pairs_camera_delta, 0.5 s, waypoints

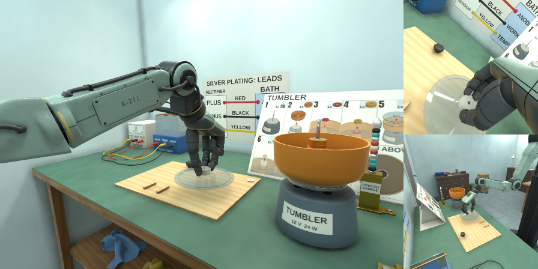R 6 88 599, 4 98 18, 54 -18 82, 27, tips 19 30 148, 30 77 150, 8 77 149, -14 50 68. Camera 272, -4 -98 -18

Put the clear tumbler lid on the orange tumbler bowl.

position x=+22 y=-47 z=-27 rotation rx=-0.1 ry=+2.8 rz=+0.4 grip=-15 thumb thumb_x=+1 thumb_y=+12 thumb_z=-3 index index_x=-1 index_y=-6 index_z=-2 middle middle_x=+0 middle_y=-6 middle_z=-2 ring ring_x=+0 ring_y=+0 ring_z=+0
